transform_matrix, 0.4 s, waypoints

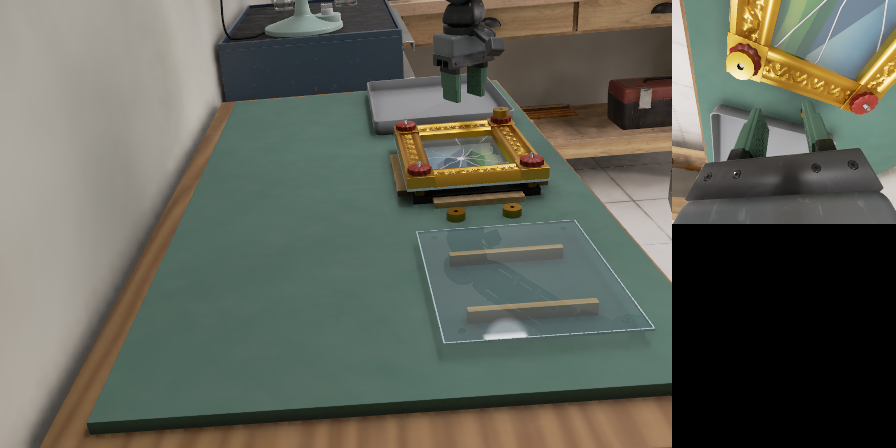R 532 -89 112, 0 0 -100, 67 74 0, 44. Base. Camera 362 1163 448, 30 -86 -42, -95 -29 -8
matrix: -0.740 0.673 0.003 0.532 0.673 0.740 -0.003 -0.089 -0.004 -0.001 -1.000 0.112; gripper: 0.044
base: 0.000 0.000 0.000

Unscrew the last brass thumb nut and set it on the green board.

matrix: 0.004 1.000 0.001 0.508 1.000 -0.004 0.003 -0.084 0.003 0.001 -1.000 0.111
